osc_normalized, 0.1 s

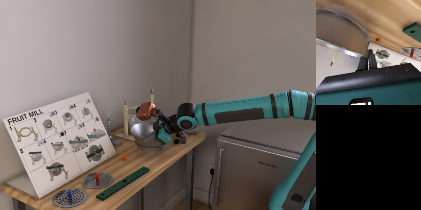R 553 -101 100, 75 -28 -60, -3 89 -45, 5. Camera 319 1207 689, 14 -94 -31, -99 -15 1

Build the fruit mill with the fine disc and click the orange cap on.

[0.012, -0.069, 0.123, 0.001, 0.001, 0.007, 0.99]
